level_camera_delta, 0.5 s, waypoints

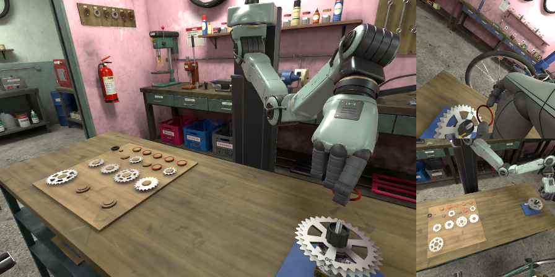R 218 240 320, -1 100 -2, -63 -3 -77, 20, tips 22 29 128, 23 83 130, 8 52 82, -13 49 73. Base. Camera 450, -2 37 93, 100 5 0

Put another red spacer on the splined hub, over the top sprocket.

R500547500500500500496t500502499i500496498m500500500r500500500 B500500500
